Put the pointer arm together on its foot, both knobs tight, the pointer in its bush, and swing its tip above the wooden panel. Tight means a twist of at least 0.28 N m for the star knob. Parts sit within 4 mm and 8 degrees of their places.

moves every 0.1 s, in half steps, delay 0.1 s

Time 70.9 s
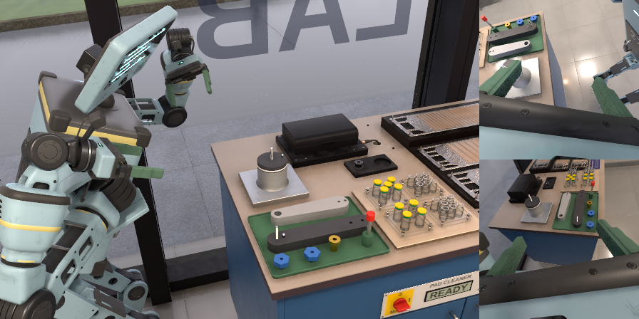C532 R448633461575546547554497416110e390673398 L458645573520562424406534503110e428684634

hold
R498494499 L498494499e493488512
R498482499501500498500e503484497 L498480499e479464530
R496464498e505468493 L496460498501500498500e468438541
R496452498501500498500e502452490 L496448498e465424538
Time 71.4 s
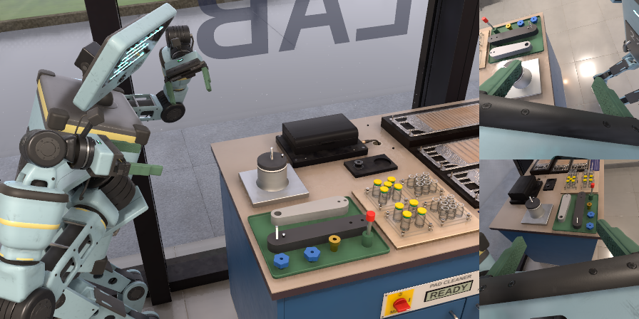C532 R447628461576545547554497416110e390670398 L457641573521562425406535503110e425676640

R496442498e500440489 L496440498501500498500e468416532
R498450499e498446488 L498448499e470430520
R493452497502500496500e495456491 L500454500e471438514
R484450491503500493500e492468493 L500460500e470442509
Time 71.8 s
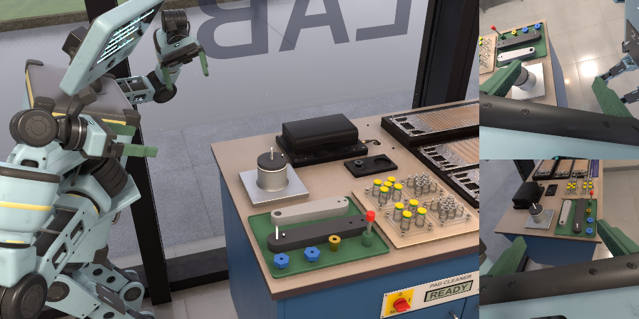C532 R446617461577543548554496416110e390658395 L457629572521563425407536504110e419660644

R500502500500500500500 L500502500500500500500
R492490499
L496492498
hold
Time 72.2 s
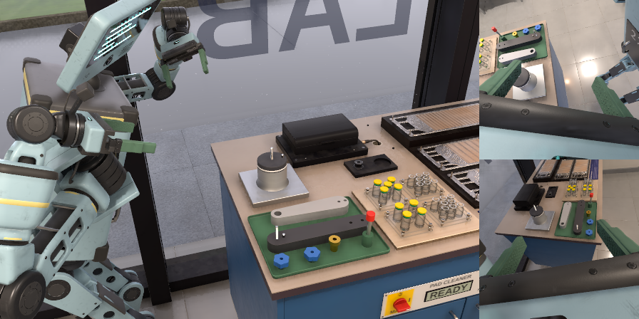C532 R446617461577543548554496416110e390658395 L457629572521563425407536503110e419661644

hold
hold
B501499500
B502496500
B503491500
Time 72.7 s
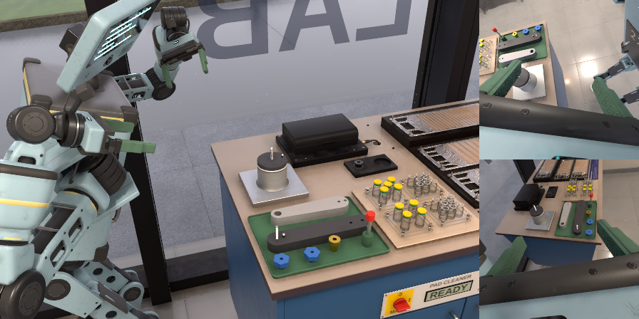C532 R446617461577543548554496416110e391658395 L457629572521562425407536503110e420661644

B505487500
B507483500
B508479499
B510475499
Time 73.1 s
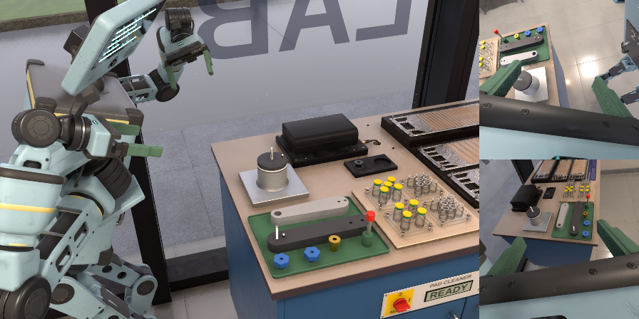C532 R452617455577543548554496416110e396658390 L463629567521562425407536503110e425661639

B511473500
B512470500
B513468500
B514466500
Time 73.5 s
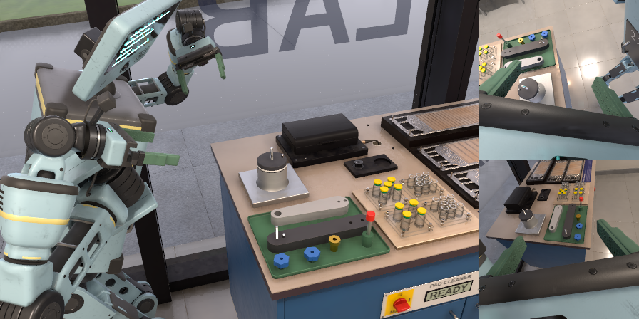C532 R462617446577543547554496416110e406658381 L473629557521562425407536504110e435661629

B515464500
B515462500
B516461500
B516462499
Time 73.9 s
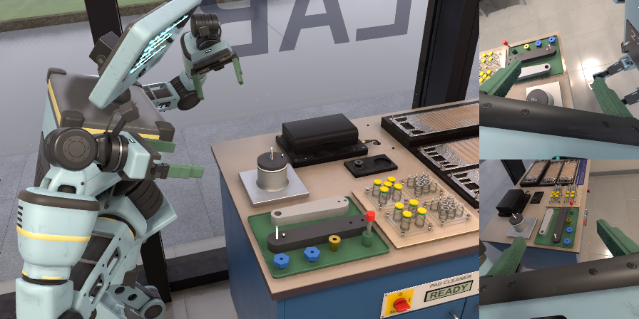C532 R475617434577543548554496416110e419658369 L486629545521563425407536504110e448661617

B515462499
B515462500
B515463500
B514465500
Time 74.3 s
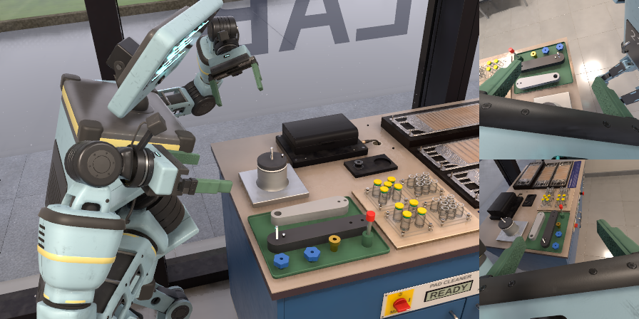C532 R488617422577543547554496416110e431658357 L499629533521563425407536504110e461661605

B513467500
B513470500
B512472499
B510475500
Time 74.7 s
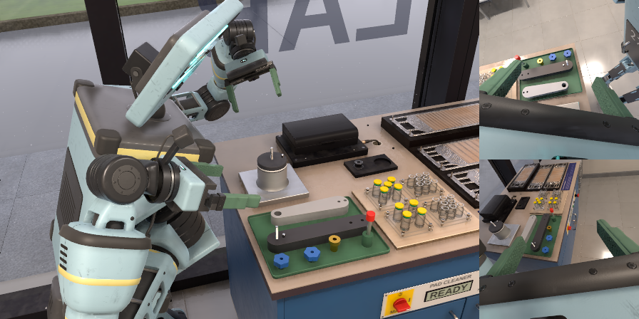C532 R498617412577543547554496416110e442658347 L510629523521563425407536504110e472661596

B508478500
B507482500
B506486500
B504490500
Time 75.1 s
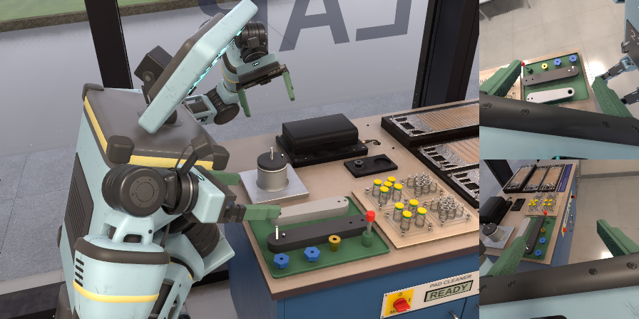C532 R505617406577543547554496416110e448658341 L516629517521563425407536504110e478661590

B502494500
hold
hold
hold
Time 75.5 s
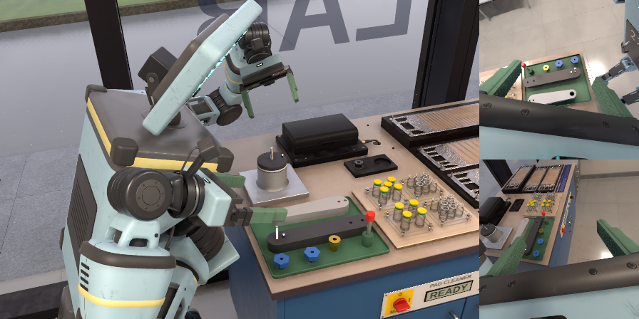C532 R506617405577543547554496416110e450658340 L517629516521563425407536504110e479661588

hold
hold
hold
hold
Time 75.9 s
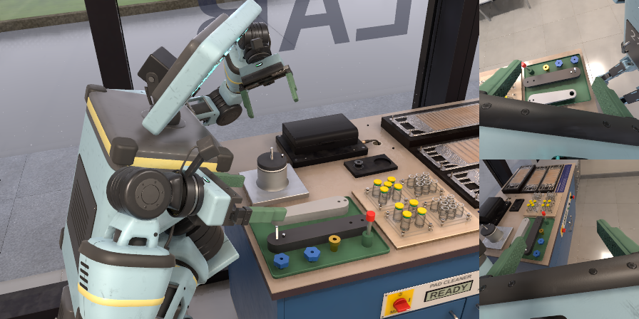C532 R506617405577543547554496416110e450658340 L517629516521563425407536504110e479661588

hold
R498492499e501494498 L498490499e490480509
R494476498501500498500e500480496 L494470498501500498500e475450520
R493458497502500496500e497462490 L494452498502500496500e466428521
R496454498e495452487 L496452498e462428513
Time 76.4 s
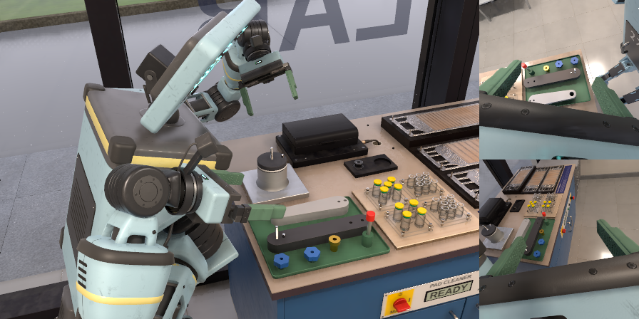C532 R505613405577542548554496416110e449654339 L516624516522563425407537504110e475651592

R502462501e488450487 L502464501e460440508
R508478501498500504500e475458492 L506486502498500504500e468464504
R510494502e477474499 L507506503e481490503
R506502502499500502500 L506510502e495504502
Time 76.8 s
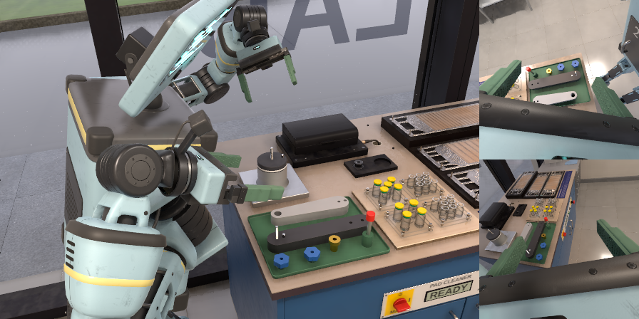C532 R506606404577543548554496416110e445645337 L517618516521563425407536504110e469643593

hold
L500496500500500500500
hold
L503506497503508493500
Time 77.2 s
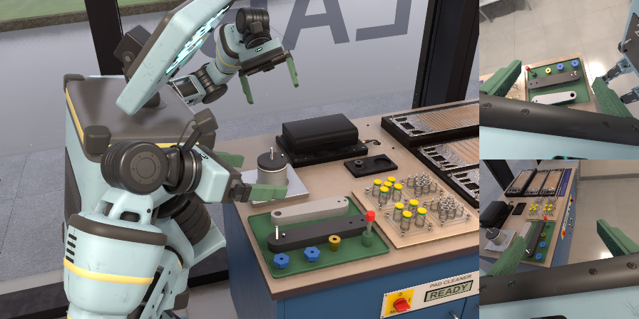C532 R506607405577543548554496416110e445645337 L517619516521563425407536504110e469643593

L513526488512524475500
L524548479522542457500
L531562472529558445500
L534570469532566437500
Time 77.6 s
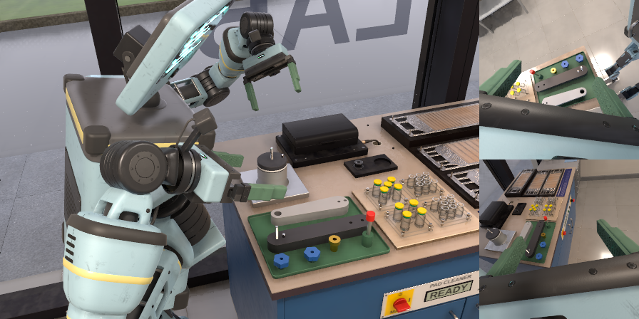C532 R506607405577543548554496416110e445645337 L521626513519567428421554529110e473647588

L535572471535570436500
L533574472536572439460
L532572474534574443460
L532572474533574444460
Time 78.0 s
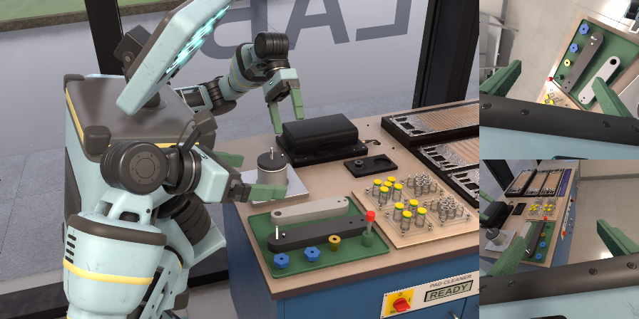C532 R506607405577543548554496416110e445645337 L528642507516576437477565573102e478652581

L529570475535576445469
L529570477536578448500
L528568479535580452500
L529566482536580454500
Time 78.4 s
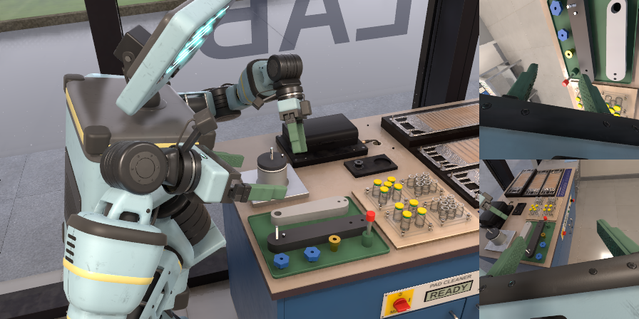C532 R506607405577543548554496416110e445645337 L535658502515585450545539580064e482654574

L528564483537582457500
L526562485536584459500
L526558485537584461500e516486481
L525554486538584464500
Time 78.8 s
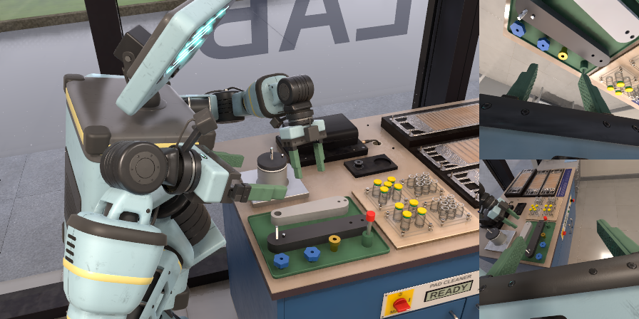C532 R506607405577543548554496416110e445645337 L541672498516592465591499541064e485652569

L522550487541586469500
L522546487542586472500
L524544488543586474500
L523544490543588479500
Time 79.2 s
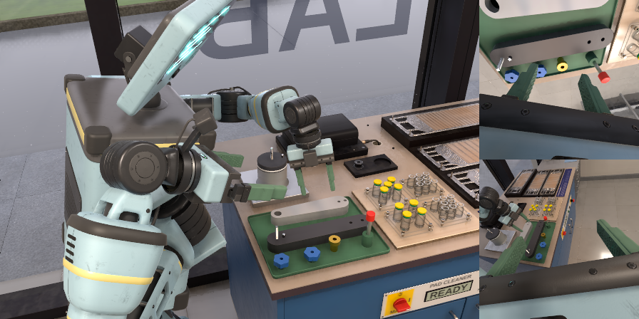C532 R506607405577543548554496416110e445645337 L546682495521596483594475475064e489649563

L525548493544588481500
L526554493544584483500
L528564496542578487500
L527566498538566492500
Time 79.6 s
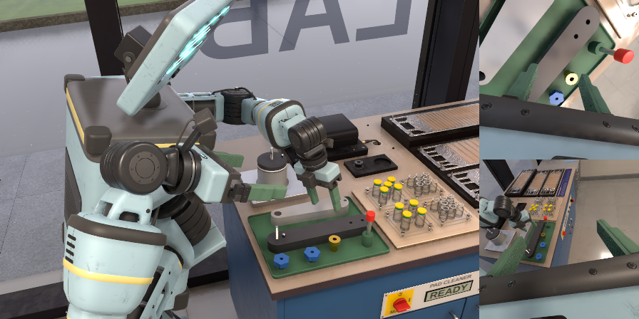C532 R506607405577543548554496416110e445645337 L552694494528596500555483418064e492647556

L520558498528550494500
L513542499517530496500
L506520500507512499500
L502504501
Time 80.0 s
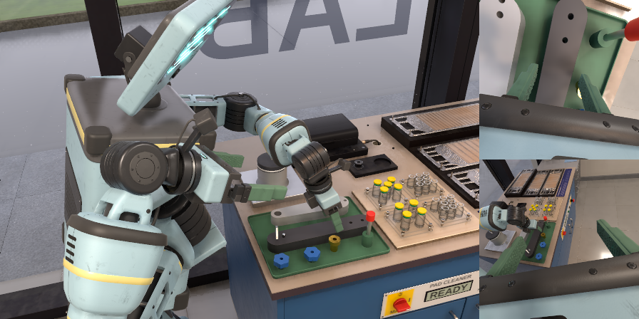C532 R506607405577543548554496416110e445645337 L556705493532594508526499403064e493649552

L500500500500500500500
hold
hold
L503502503
L507506505502498501500
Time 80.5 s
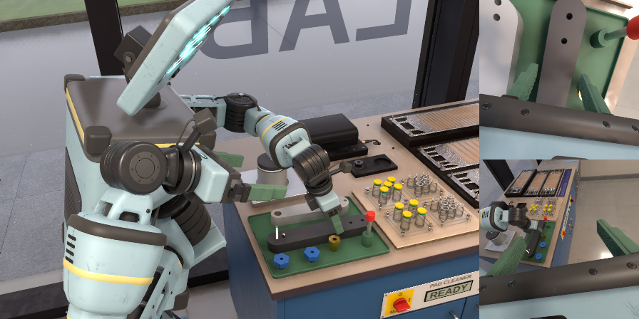C532 R506607405577543548554496416110e445645337 L556705493533594508526499403064e493649552

L507508505e502496496
L504510502e501496498
L504510502
L502510501
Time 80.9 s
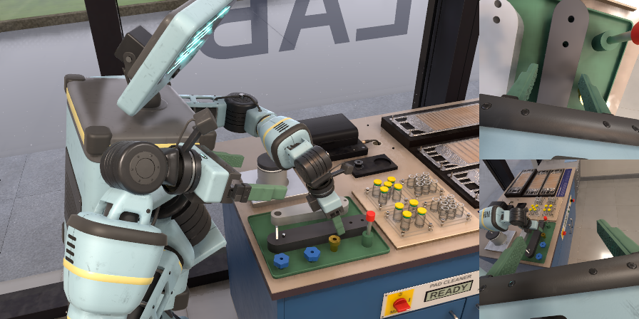C532 R506607405577543548554496416110e445645337 L557707494532594509527500404064e494649551

L502510501
L502510501
L502512501
L502512501
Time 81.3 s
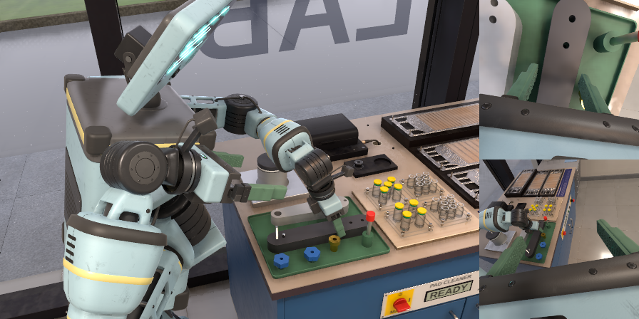C532 R506607405577543548554496416110e445645337 L558709494532594509527500404064e493650550

L502512501
L503510499
hold
hold
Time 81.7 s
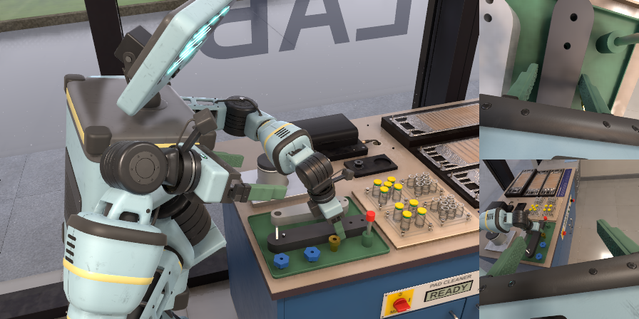C532 R506607405577543548554496416110e445645337 L558711494532594509527500404064e493651550

hold
L500500500500500500460
L500500500500500500460
L500500500500500500460
L498500499500500500490
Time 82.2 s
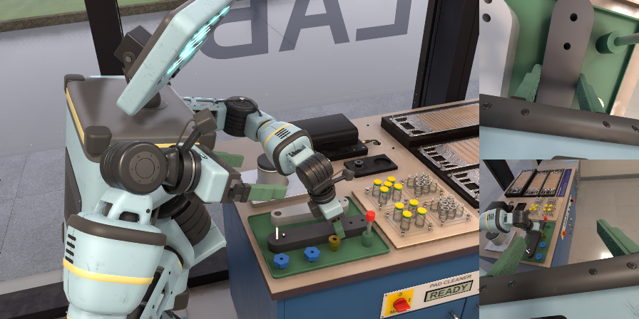C532 R506607405577543548554496416110e445645337 L558711494532594509527500404052e493651550

L500492500500500500490
L500476500500500500490
L500456500
L500442500
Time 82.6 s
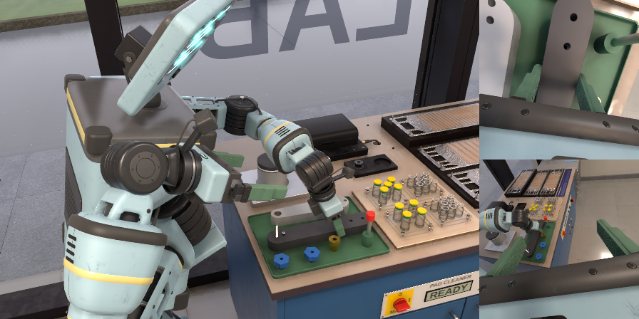C532 R506607405577543548554496416110e445645337 L558707494533594509527500404052e494649551

L499440502
L500450500
L500468500
L500484500
